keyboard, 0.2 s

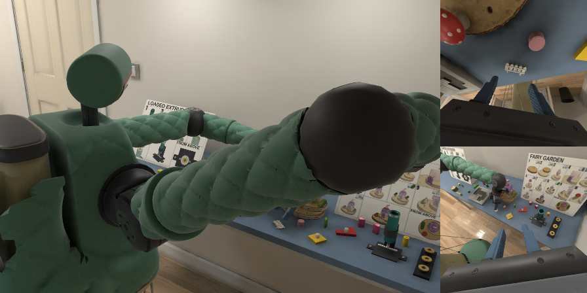R 434 406 933, -8 69 71, 99 0 12, 35. L 236 736 1264, -48 86 -15, 28 0 -96, 64. Base. Camera 795, 1 36 93, 100 -2 0

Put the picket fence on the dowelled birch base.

L> a1 f7 k1 j3
